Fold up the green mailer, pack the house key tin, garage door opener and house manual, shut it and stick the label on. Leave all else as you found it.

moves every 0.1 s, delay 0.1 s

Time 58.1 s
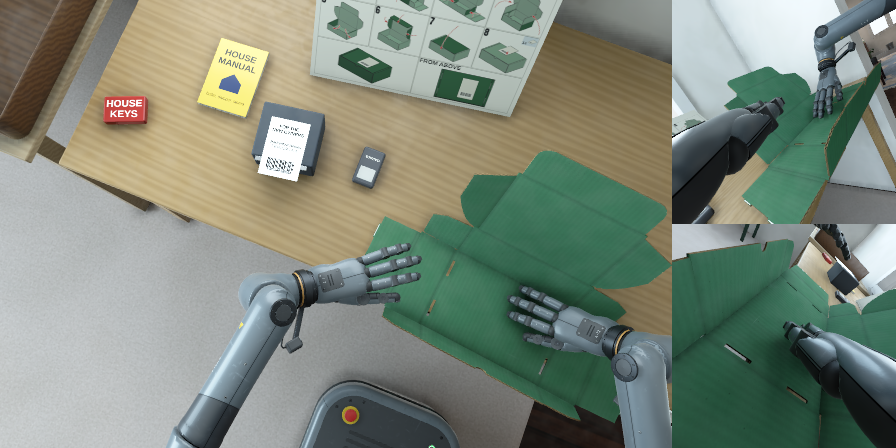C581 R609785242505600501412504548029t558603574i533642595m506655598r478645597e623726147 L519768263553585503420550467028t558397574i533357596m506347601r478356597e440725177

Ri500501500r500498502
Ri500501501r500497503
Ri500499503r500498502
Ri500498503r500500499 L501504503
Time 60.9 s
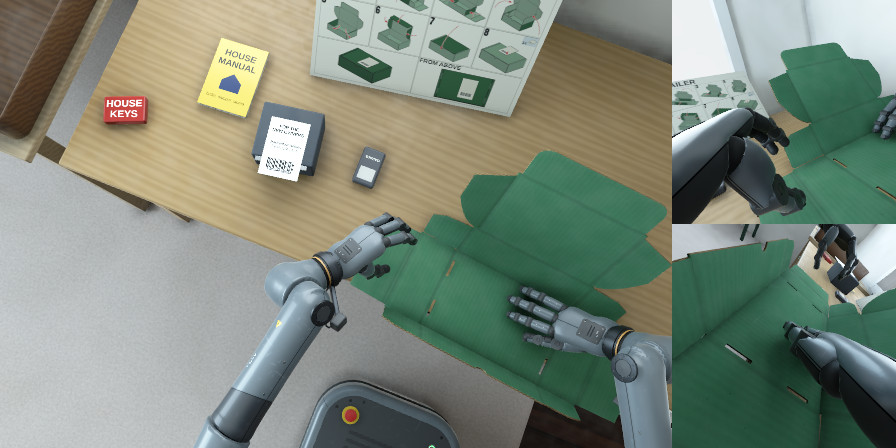C581 R609785242505600501412504548030t558603574i533643596m506655598r478644596e623727147 L530764280561579503449542425058t517488624i527414625m506413625r484414621e450731181

L515498520490485496500i500503500r500502500
Ri500498502 L514499520489485496500t501486499i500506500m500504500
L514499520489484497500t500500499i500500499m500501500e535508502
Ri500497503 L514498521490484497500t500503500i500499500m500499500e528505506
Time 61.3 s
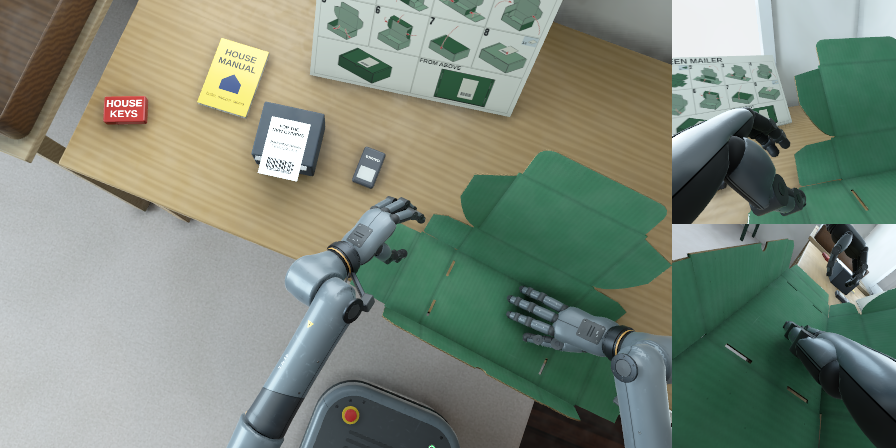C581 R609785242505600501412504548030t558603574i533643596m506655598r478644596e623726147 L536761289566575505474529408047t517483624i527419625m506419625r484417621e467736182

L514498521490485497500i500498500e521502509
L514498521490485496500m500499500e520501512
L516499523490486497500e519499516
L518500526492488498500e515497523
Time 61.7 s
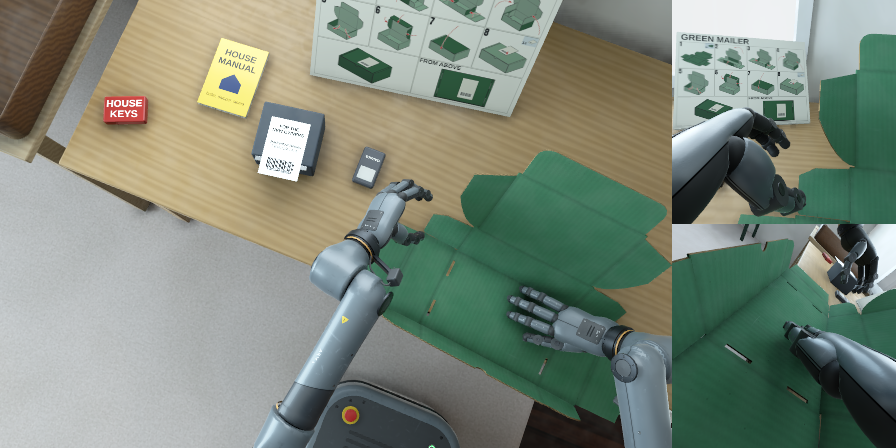C581 R609785242505600501412504548029t558603574i533643596m506655598r478644596e623726147 L542759298569572509497516401055t517489624i527417625m506417625r484417621e476736187

L521504535495493500500e507491538
L523510543498499502500e503485551
L523516545499502501500e510482550
L521522540500502498500e516481542
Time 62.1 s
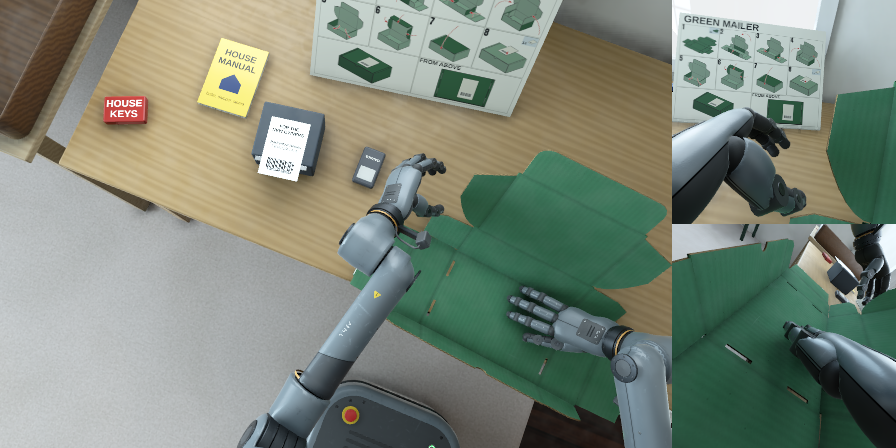C581 R609785242505600501412504548029t558603574i533643596m506655598r478644596e623727147 L550761313568572510504509401055t517489624i527417625m506417625r484417621e480731207

L512525520501502497500e509489521
L500525497502503498500
L492521481502503499500
L490513475502502499500
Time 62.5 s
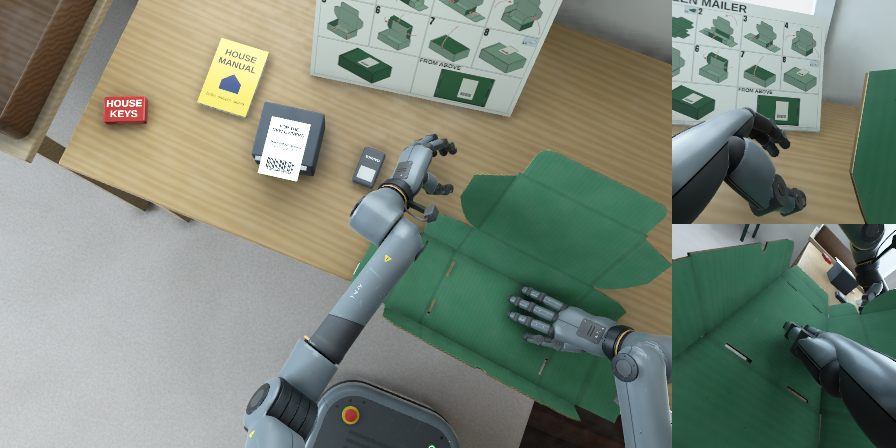C581 R609785242505600501412504548030t558603574i533643596m506655598r478644596e623726147 L554769319571570508501510401055t517489624i527417625m506417625r484417621e481728211

L491503474500502499500
L492493476497503498500
L496492476493504496500
L501497475490504494500
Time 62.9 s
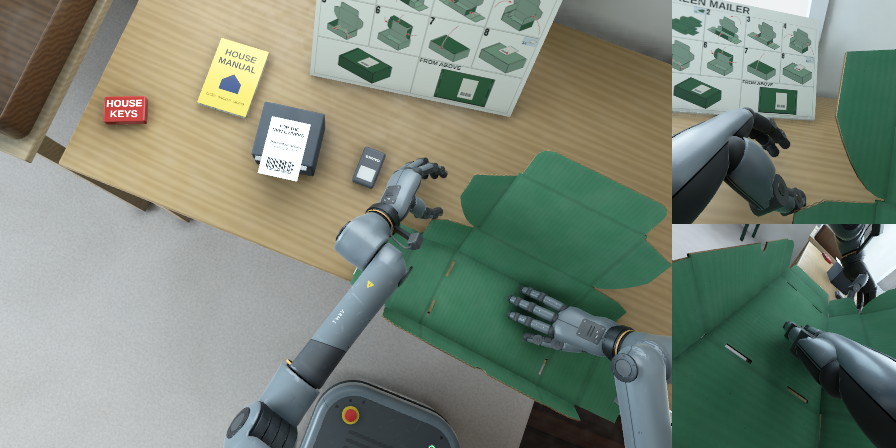C581 R609785242505600501412504548029t558603574i533643596m506655598r478644596e623726147 L549769308573569506498510401055t517489624i527418625m506417625r484417621e473732202

L506502474489504493500
L511507474489503492500
L515508477488503490500
L518507480487504489500
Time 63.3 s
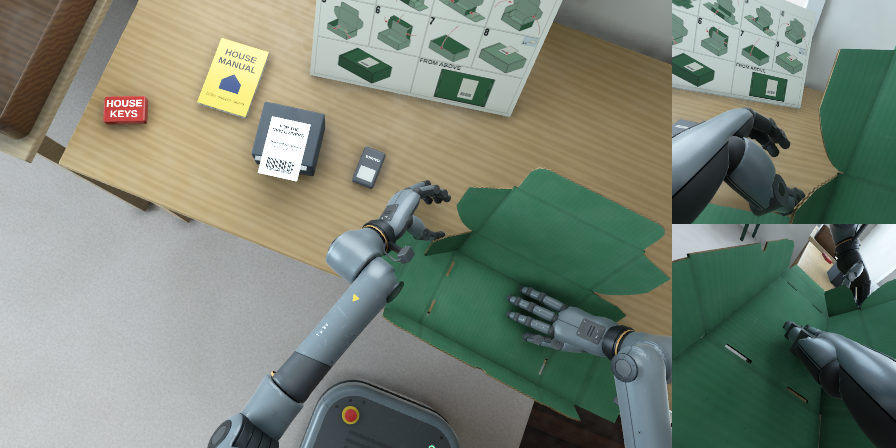C581 R609785242505600501412504548029t558603574i533643596m506655598r478644596e623726147 L551768296579560492493496400055t517489624i527418625m506417625r484417621e467733197

L513505489491504492500
L506503497
Ri500498503 L502502501499500500500
Lt500502499
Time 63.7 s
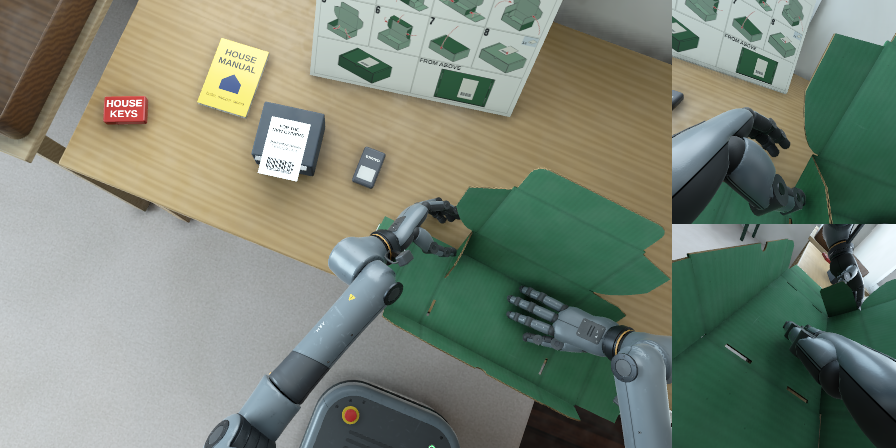C581 R609785242505600501412504548029t558603574i533643596m506655598r478644596e623726147 L556769289585549481487485402054t517488624i527418625m506417625r484417621e466732198

L502503502
Ri500498502 Lt500500499i500501500m500501500r500501500
Ri500499502 L507503500498502499500t500493501i499507500m500507500r501507500
L513504496495504496500t500487501i499512500m500512500r501512500
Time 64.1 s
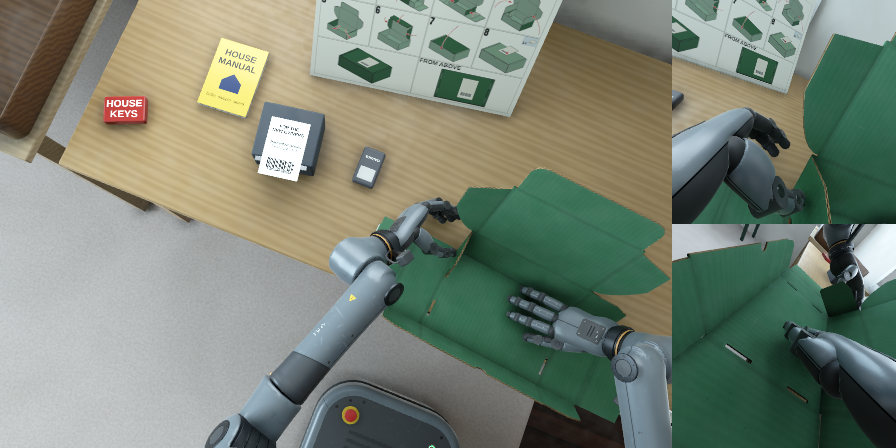C581 R609785242505600501412504548030t558603574i533643597m506655598r478644596e623726147 L556769289585549481488485402054t517489623i527418625m506418625r484417621e466732198

Ri500498502 L517504494494505495500i499512500m500512500r501512500
Ri500499501 L518505494494506495500t500490500i499513500m500512500r501512500
L517504496494505496500t500490500i499513500m500512500r501512500
Ri500498502 L517503496495504496500t501490500i500501499m500505500r500505500
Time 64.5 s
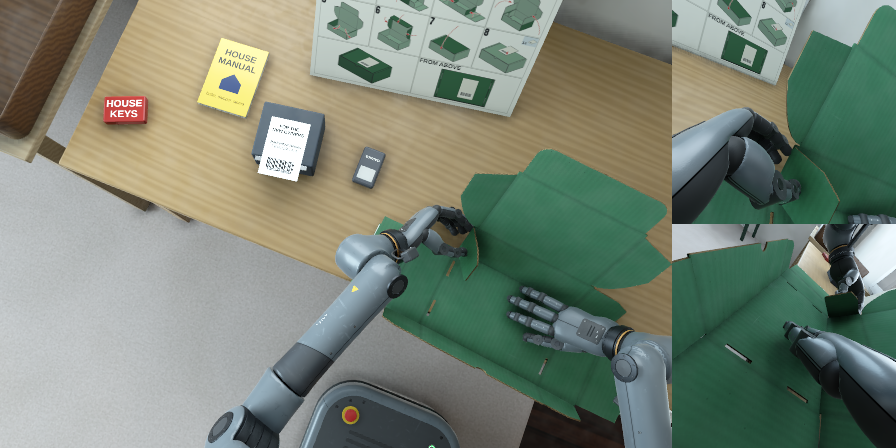C581 R609785242505600501412504548030t558603574i533643596m506655598r478644596e623726147 L562769286587541472479478405029t516476624i526430625m506431625r485431621e467731202

L515503498496504497500t501496500m500506500r500506500
Ri500497503 L514502499497503497500t501499499i499507498m500501499r501506500
L514502500497503497500t501497498i499511499m500503499r501506500
L514503500497503497500t501495498
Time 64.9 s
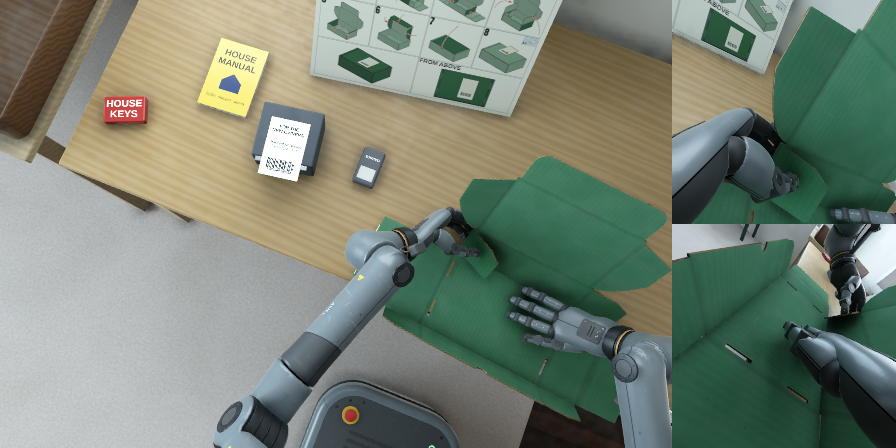C581 R609785242505600501412504548029t558603574i533643596m506655598r478644596e623726147 L569769284587534464472474408016t516470623i525436624m506439625r486442621e472730206

L511502501497502498500t501492498r500502500
L507503501t500492498i500504499m500501499
Lt500493498i500504499m500502499r500502500
Lt501493498i500506498
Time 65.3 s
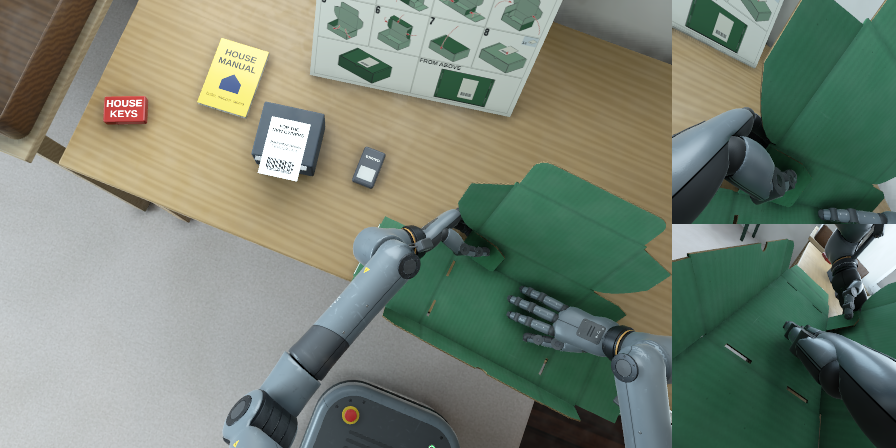C581 R609785242505600501412504548029t558603574i533643596m506655598r478644596e623726147 L572769284587530461469472409007t517465622i525442624m506441624r487444621e474730207

Lt501493498m500502500
Lt501492498i499507498m500502500
Lt501491498i499508498r500501500
Lt501490497i499509497m500502499
Li499509497r500502500
Lt500492498m500502500
Lt500494498i499507498
Lt500497499i500503499m500501500r500500499
L503503501t501500500i500499500m500499500r500499500
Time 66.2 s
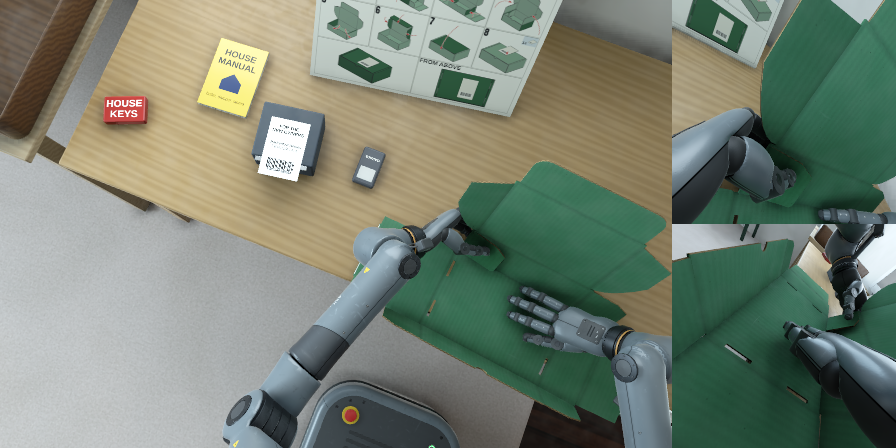C581 R609785242505600501412504548029t558603574i533643596m506655598r478644596e623726147 L572769284587530461469472409005t516464622i524442625m506444624r487447622e474730207

Lt500501500r500498500
Lt500501500i500498500m500497500r500498500
Lt500502500i500498500r500497500
Lt500504500i500496500m500496500r500496500
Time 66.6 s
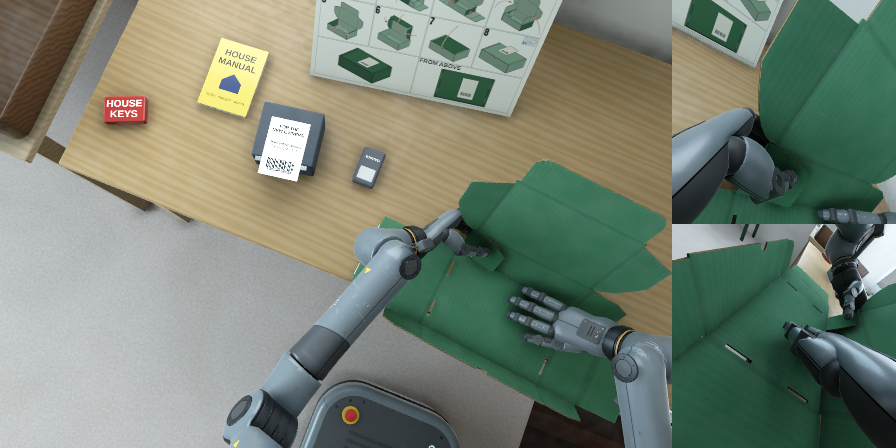C581 R609785242505600501412504548029t558603574i533643596m506655598r478644596e623726147 L572769284587530461469472409009t516466622i525440625m506442624r487445621e474730207

Lt500512500i501488499m500489500r499486500
Lt501520501i502481499m500484501r498482500
Lt501527500i502482500m500481501r498480500
Lt501524499r499486500
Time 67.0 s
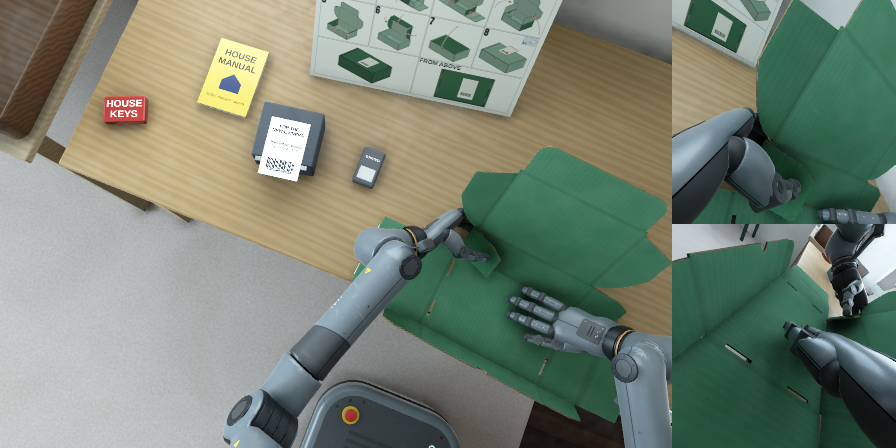C581 R609785242505600501412504548029t558603574i533643596m506655598r478644596e623726147 L572769284587530461469472409046t517486623i526421624m506425624r485426622e474730207

Lt500511499i500496500m500493500r499492499
Lt500498500m500497500
L498503503502500500500t500493501
L493503505506500499500t499493501r500499500
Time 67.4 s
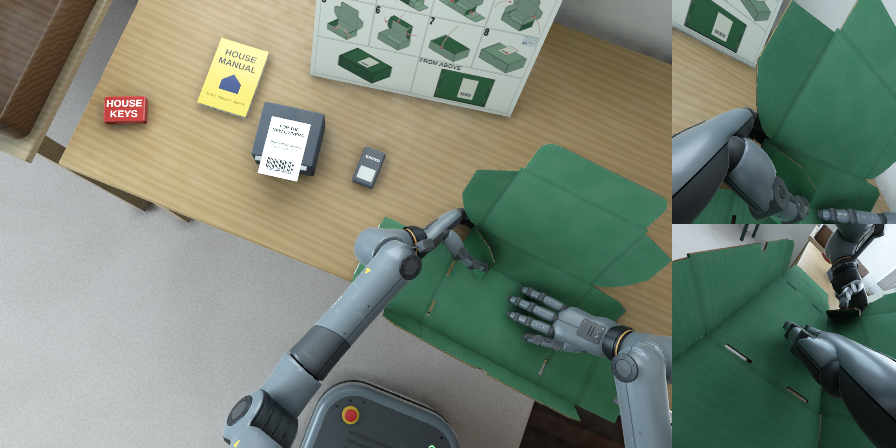C581 R609785242505600501412504548029t558603574i533643596m506655598r478644596e623726147 L572769284587530461469472409061t517495623i527417624m506418625r484418621e474730207

L488503507510499498500
L483502508513498498500t500495500i500502500m500501500
L471498507514497497500t500498500i500500501m500499500
L457493504514496497500m500499500
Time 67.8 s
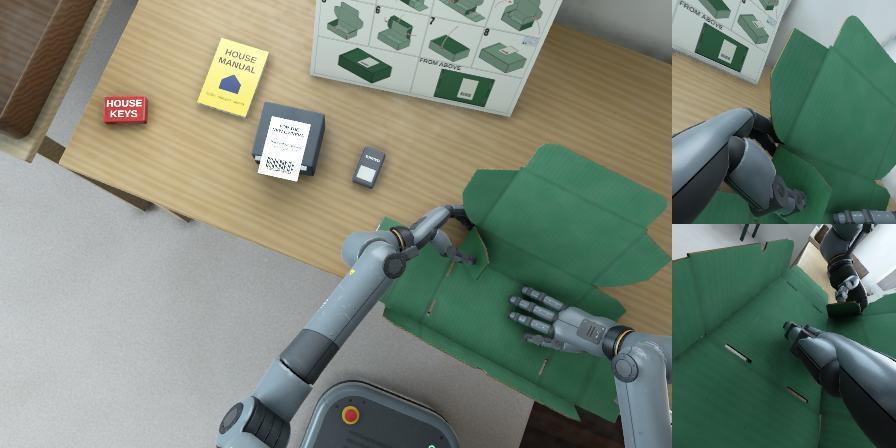C581 R609785242505600501412504548029t558603574i533643596m506655598r478644596e623726147 L563768286589534470471491405054t517489623i527418625m506418625r484417621e469731203

L451494497512497496500
L451497488509499495500
L454500479507500494500
L457504472506502494500m500501500
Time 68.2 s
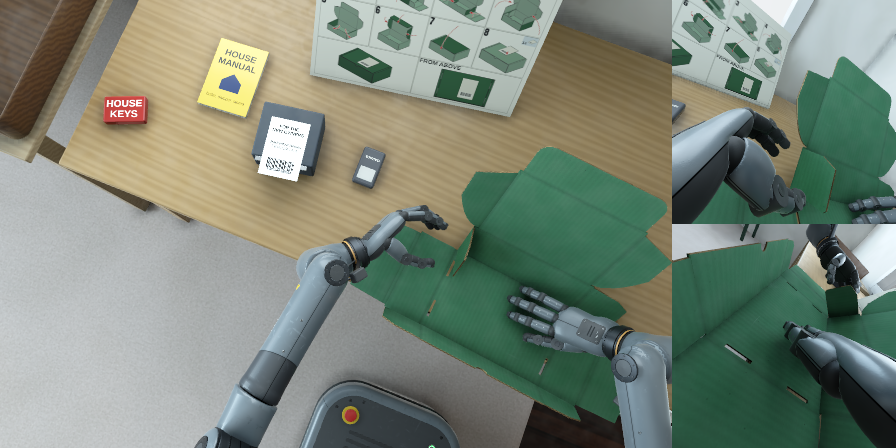C581 R609785242505600501412504548029t558603574i533643596m506655598r478644596e623726147 L544765283592533477474506404055t517489623i527417625m506417625r484417621e460732193

L459506467504503494500
L462507464504504494500
L465508461504504494500
L468508459503503494500
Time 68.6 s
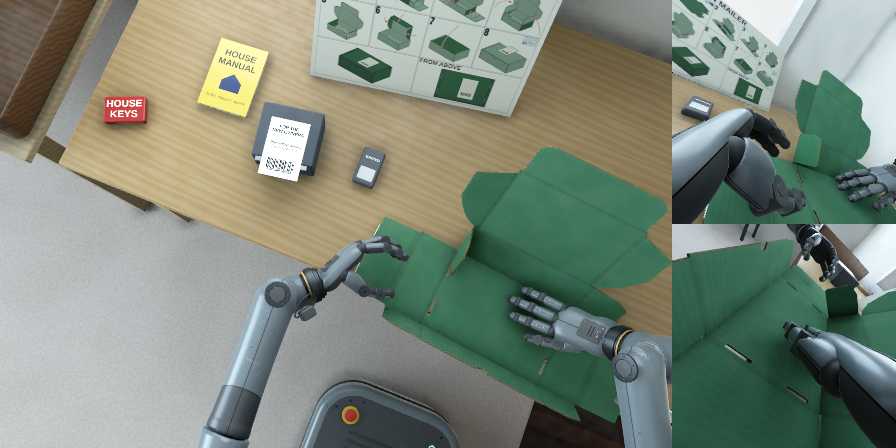C581 R609785242505600501412504548029t558603574i533643596m506655598r478644596e623726147 L526767267593528477471517406055t517489623i527417625m506418625r484417621e453732177

L471510456503502495500e491494463
L475513455504501496500e494493463
L484517454504500496500
Ri500498503 L494521454503499496500
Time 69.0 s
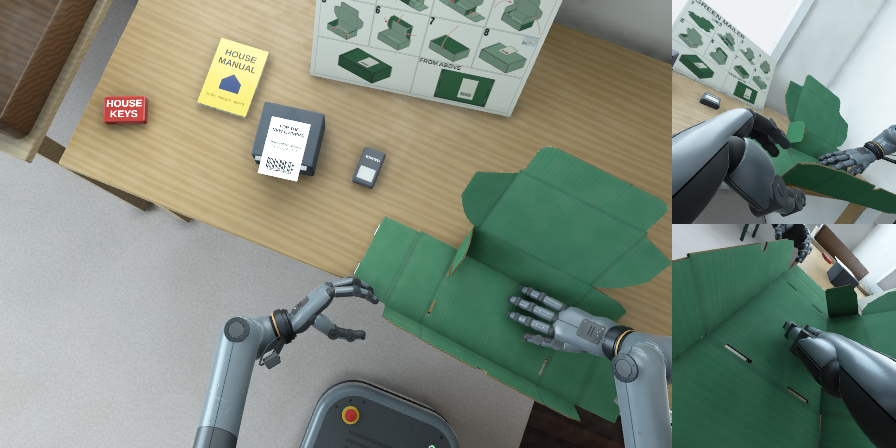C581 R609785242505600501412504548029t558603574i533643596m506655598r478644596e623726147 L514771248594523477471525407055t517489623i527417625m506418625r484417621e451730161

L506520462503499497500
L516515475503500498500
L521506495502502499500
Ri500497504 L521496515501503501500
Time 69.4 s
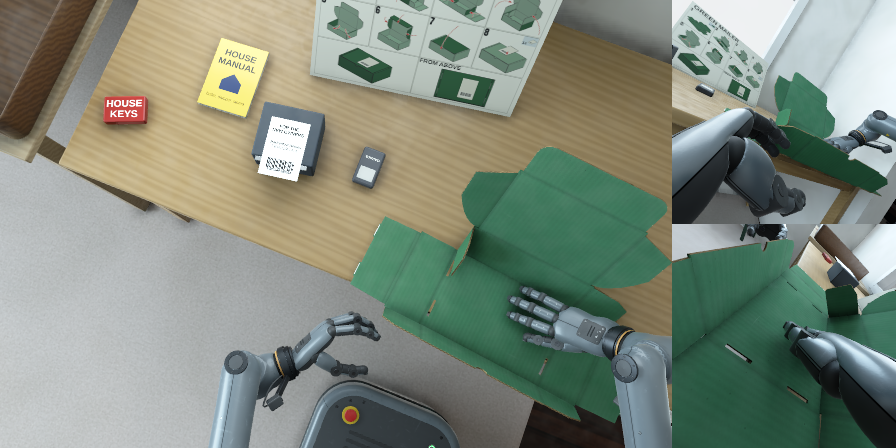C581 R609785242505600501412504548030t558603574i533643597m506655598r478644596e623726147 L518777234596521479473531409055t517489623i527417625m506418625r484417621e457730150

L520490526500503501500
Ri499496505 L518489528500503501500
Ri499494506 L520491524500503501500
Ri500498502 L525492518500503501500m500499500
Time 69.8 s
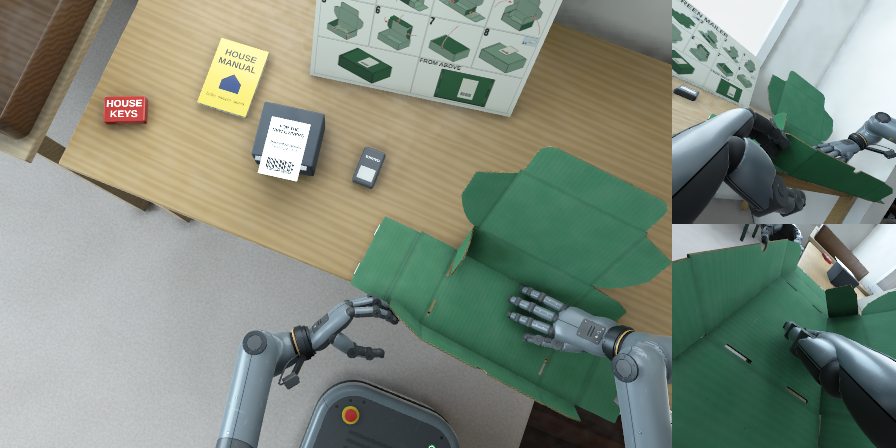C581 R609784242505600501412504548029t558603574i533642597m506655599r478644596e623726147 L525772243594522475469531410054t517489623i527417625m506419624r484417621e457732156

Ri499495505 L530493511500503502500m500498500
Ri500498502 L532495504500503502500i500499499m500499500e501502508
Ri500499501 L524498500500502501500
L511501500
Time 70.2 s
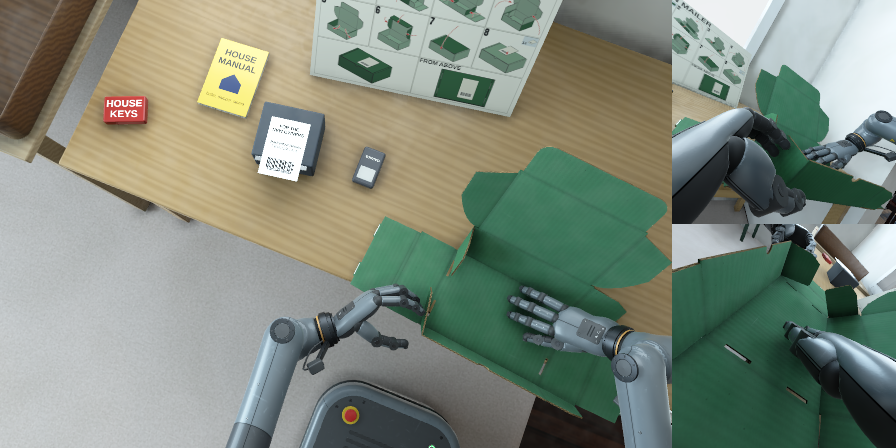C581 R609785242505600501412504548029t558603574i533643597m506655599r478644596e623727147 L537769246593523471464531412054t517489623i527419624m506417624r484417621e459733162

Ri500499501 Li500498500
hold
L502502502t500499500i500501500m500501500r500501500
L507502500500501501500t500493500i499507500m500507500r501507500
L514502497500502501500t500488500i499512500m500512500r501512500
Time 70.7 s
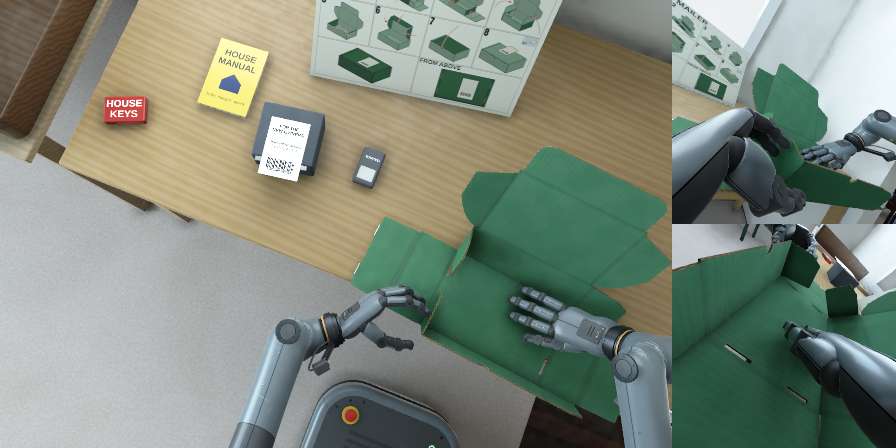C581 R609784242505600501412504548029t558603574i533643596m506655599r478644596e623727147 L538769246593523471465531412055t517489623i527418624m506417624r484417621e459734162

L517502495500502501500t500488500i499512500m500512500r501512500
L518502494500502501500t500490500i499511500m500512500r501512500
L516503494500502501500t500491500i500505500m500512500r501512500
L513504494500502500500t500491500i500496500m500505500r500505500
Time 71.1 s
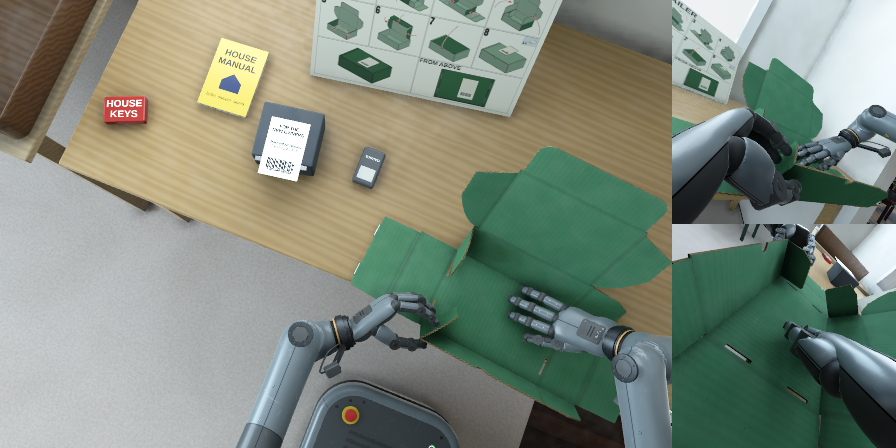C581 R609785242505600501412504548029t558603574i533643596m506655599r478644596e623727147 L544768243592524468462531413029t517476624i526431624m506431625r485431621e460734162

L511504494t500500499i500499500m500499500r500503500
L511504494500501501500t501496498i500504499m500499499r500501500
L510504495500501501500t501492497i499510498m500502498
L506503498t501488497i499509499m500504499r500502499
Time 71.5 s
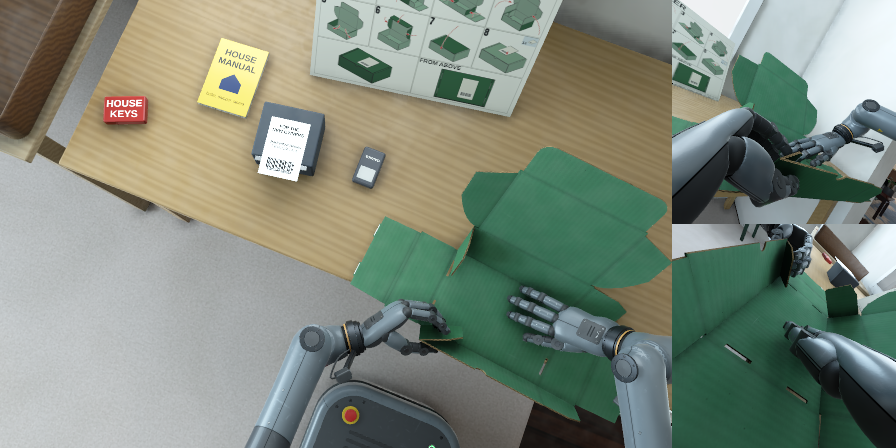C581 R609785242505600501412504548029t558603574i533643596m506655599r478644596e623727147 L548769240591525467460531414022t517472623i525432624m506435624r486438621e462734162

Ri500498502 L503503500t501489497i499507499m500504499r500502499
Lt501492498m500504500
Li500505499m500504500
Rm499467526 Lt501495499i500506499
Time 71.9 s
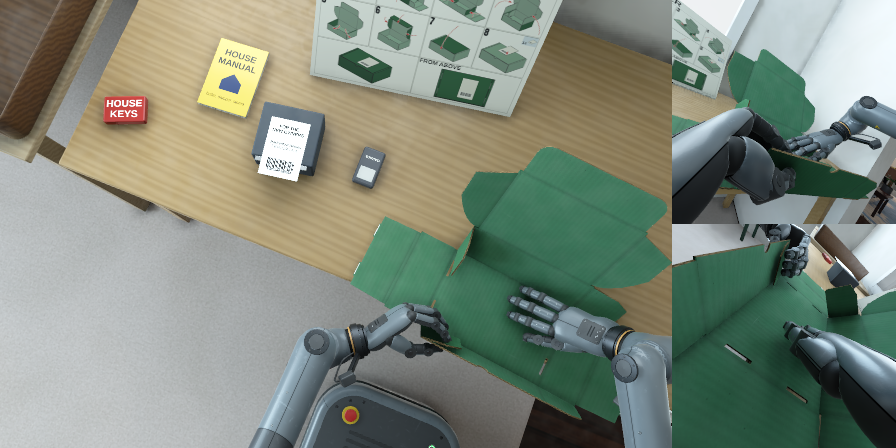C581 R609785242505600501412504548029t558603574i533643596m506655599r478644596e623727147 L550770239591525466459531414006t517463621i525440623m506440623r486440620e462734161

Rm499467526 Lm500503499
Rm499467526 Lt501493498i500506498m500503499
Rm499467526 Lt501492498m500504499
Rm499467526
Rm499467526 Li500506498
Rm499467526 Lt501491498
Rm499467526
Rm499467526 L503502502m500504498
Rm499467526
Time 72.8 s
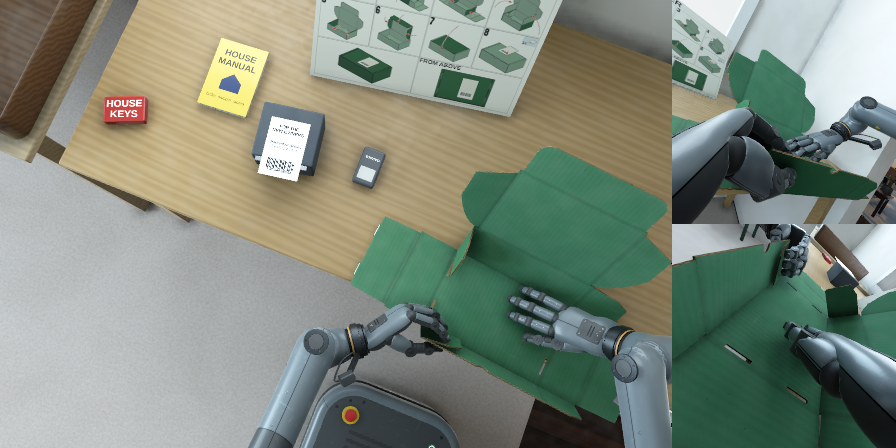C581 R609784242505600501412504548029t558603574i533643596m506655599r478644596e623727147 L550769239591525466459531414004t517463622i525442624m506442624r486440620e462734161

Rm499467526
Rm499467526
Rm499467526
Rm499467526 Lt500494498i500505499m500503499
Rm499467526 Lt500499500i500501500m500501500
Rm499467526 Lt500501500i500499500m500499500r500499500
Rm499467526 Lt500501500i500498500m500498500r500498500
Rm499467526 Lt500502500i500498500m500498500r500497500
Rm499467526 Lt500502500i500497500m500497500r500497500
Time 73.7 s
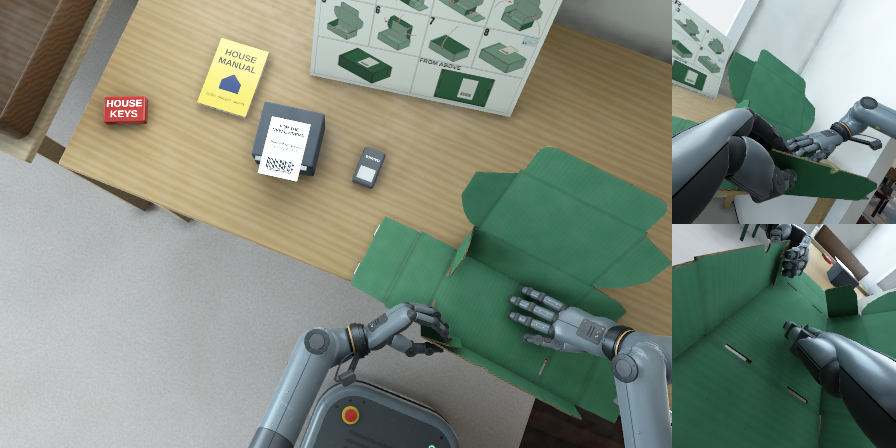C581 R609785242505600501412504548029t558603574i533643596m506655599r478644596e623727147 L550769239591525466459531414009t517465622i525439624m506440624r486438620e462734161

Rm499467526 Lt500508500i501492500m500492500r499493500
Rm499467526 Lt500516500i501486500m500487500r499488501
Rm499467526 Lt500522501i502483501m500483501r499487501
Ri500499502m499467526 Li501486501m500487501r499487501
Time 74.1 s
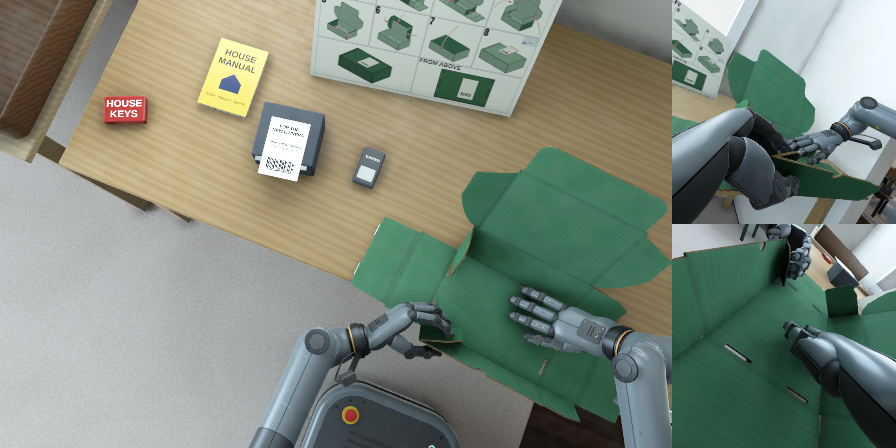C581 R609785242505600501412504548029t558603574i533643596m506655599r478644596e623727147 L550769239591525466459531414031t517476623i526428624m506429624r485428621e462734161

Rm499467526 Lt500509500m500490500r499491500
Rm499467526 Lt500503500m500495500
Ri500497504m499467526 Lm500498500
Ri499496504m499467526
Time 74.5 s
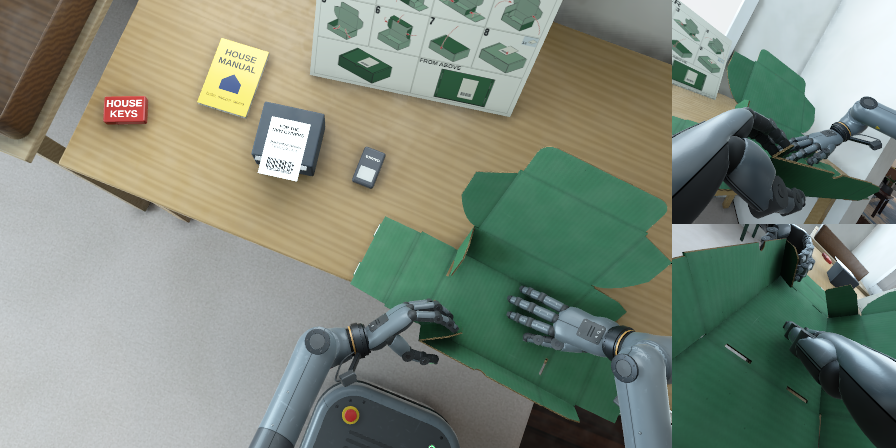C581 R609785242505600501412504548029t558603574i533643597m506655599r478644596e623727147 L550769239591525466459531414055t516489623i527418625m506417625r484417621e462734161

Rm499467526 L500502502
Ri500497502m499467526 L496502503
Ri500500499m499467525 L491503506
Ri500499500m499467526 L485503508
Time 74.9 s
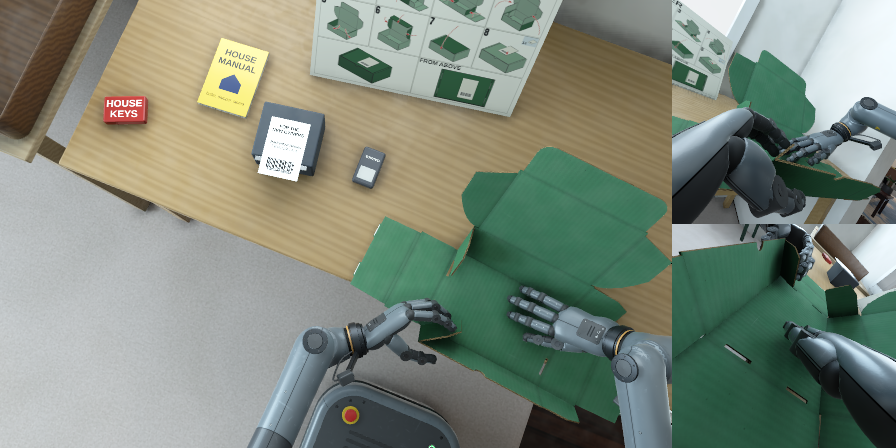C581 R609784242505600501412504548029t558603574i533642597m506655599r478644596e623727147 L548769239591525466459531414056t516489623i527417625m506417625r484417621e462734161

Ri500499501m499467526 L478502511
Ri500500501m499467526 L467499516
Rm499467526 L463495520498499502500
Ri500498502m499467526 L471490520495496505500
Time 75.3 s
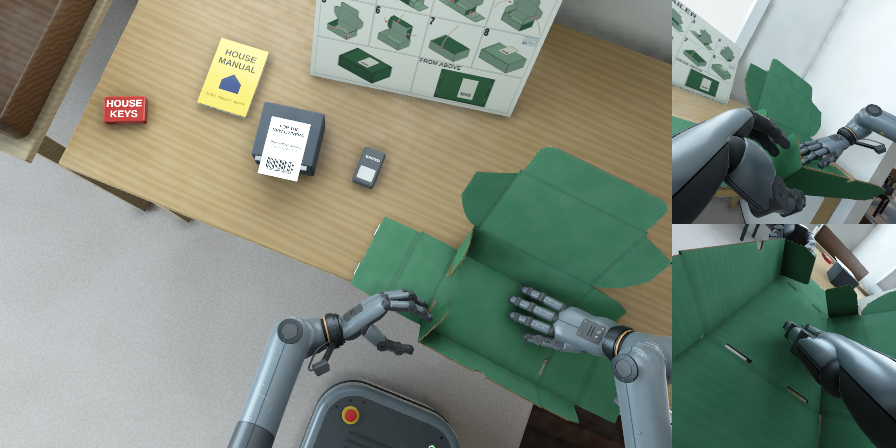C581 R609785242505600501412504548030t558603574i533643596m506655598r478644596e623727147 L534768246591526467460530413056t516489623i527417625m506417625r484417621e456733163

Ri500498502m499467526 L483486519492493508500
Rm499467526 L491483517490490510500e472486496
Rm499467526 L496483517490489511500e471484499
Rm499467526 L499483518490490510500e474486505
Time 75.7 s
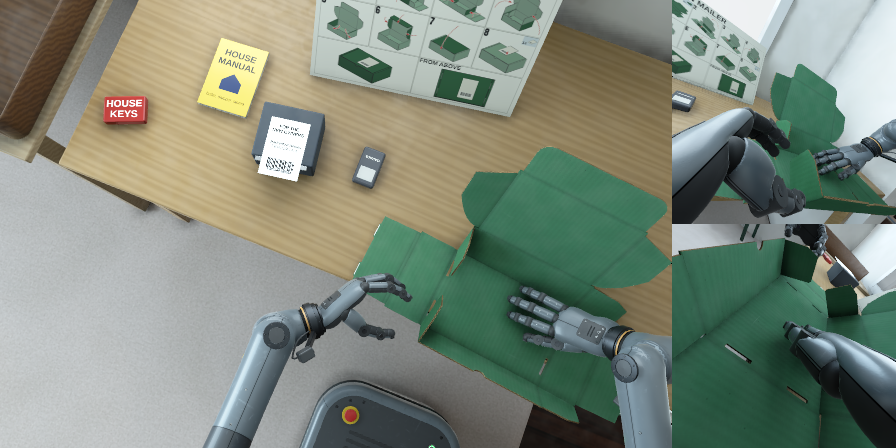C581 R609785242505600501412504548029t558603574i533643596m506655599r478644596e623726147 L528761252591533473467515407056t516489623i527417625m506417625r484417621e448729162

Rm499467526 L504486522491491509500
Rm499467526 L512493530494493506500
Rm499467526 L520501538496496503500
Rm499467526 L525509544
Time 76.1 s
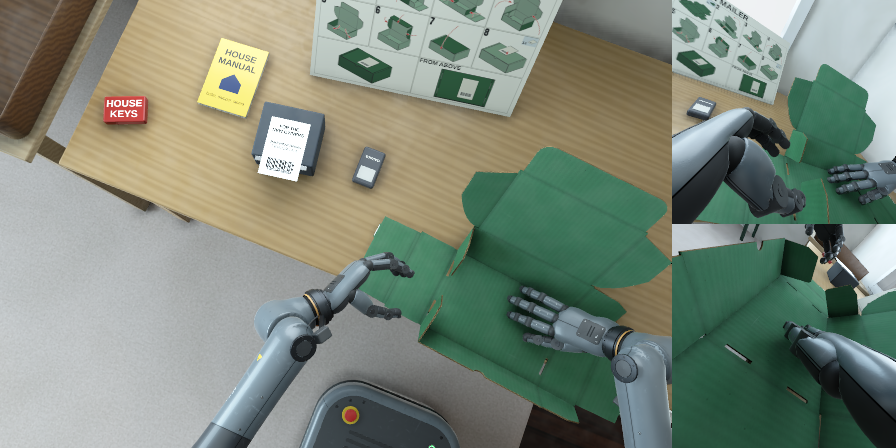C581 R609784242505600501412504548029t558603574i533643596m506655599r478644596e623727147 L531756263589540480477501403056t516489623i527417625m506417625r484417621e441726168

Rm499467526 L529512547
Rm499467526 L530512547
Rm499467526 L528513542
Rm499467526 L524518529
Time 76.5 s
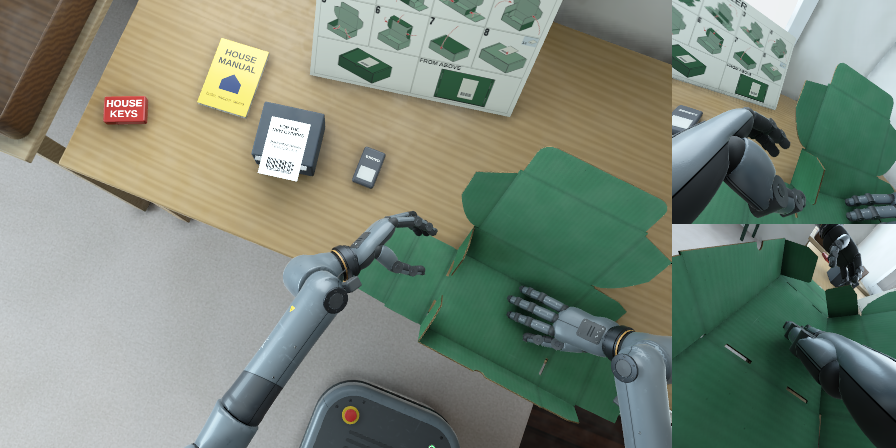C581 R609785242505600501412504548029t558603574i533643596m506655599r478644596e623727147 L542759282589540480478500403056t516489623i527417625m506417625r484417621e451730187

Rm499467526 L521523514
Ri500499502m499467526 L517526503
Rm499467526 L513525496
Rm499467526 L507520493
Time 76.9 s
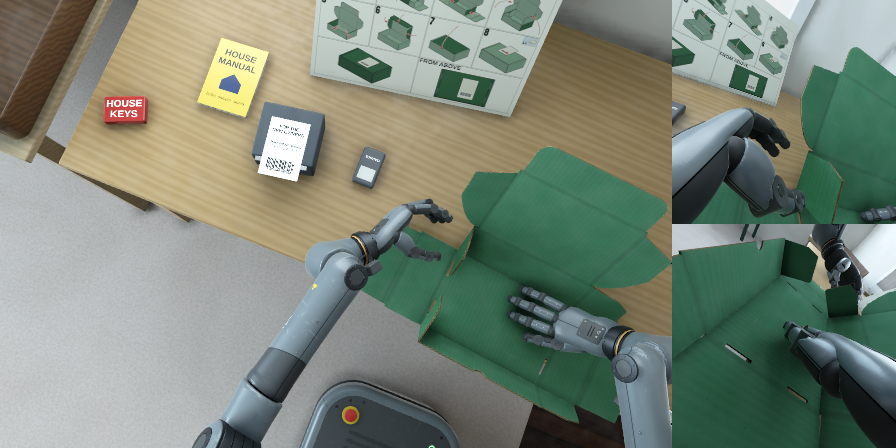C581 R609785242505600501412504548030t558603574i533643596m506655598r478644596e623727147 L550768287589540480478500403056t516489623i527417625m506417625r484417621e461732196

Ri500499501m499467526 L502513491
Rm499467526 L498507490
Rm499467526 L496504490
Ri500499500m499467526 L495503490
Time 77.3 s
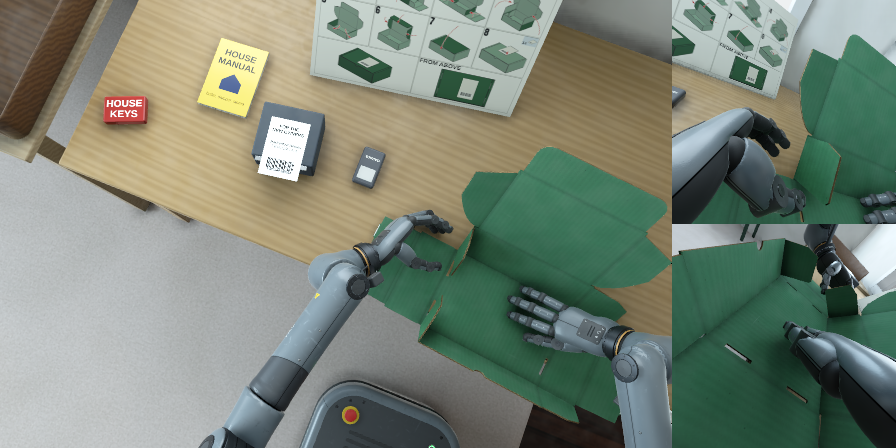C581 R609785242505600501412504548030t558603574i533643596m506655599r478644596e623727147 L550772282589540480478500402056t516489623i527417625m506417625r484417621e461733191

Rm499467526 L496502492
Ri500499501m499467526 L499503499
Ri500498502m499467526 L499497507
Ri500498503m499467526 L488479511r500502500
